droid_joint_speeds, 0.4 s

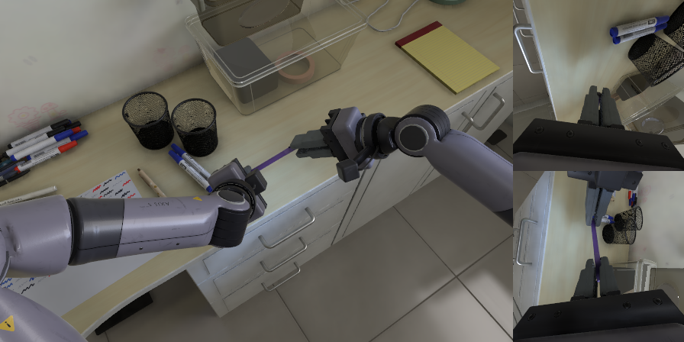R joints 90 -10 -85 48 111 -47 65, 535 217 134, 13 78 -61, 21 58 79, 11. L joints -33 132 18 129 45 -43 50, 480 308 83, 71 7 -70, 50 66 56, 8. Torso joints 211. Camera 158 197 687, 48 14 -86, 23 -97 -3

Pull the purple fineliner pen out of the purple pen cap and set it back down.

[0.01, 0.04, 0.04, -0.02, 0.02, -0.06, -0.06, 1.00, 0.04, -0.11, -0.09, 0.05, -0.10, 0.00, -0.03, 1.00, 0.000]
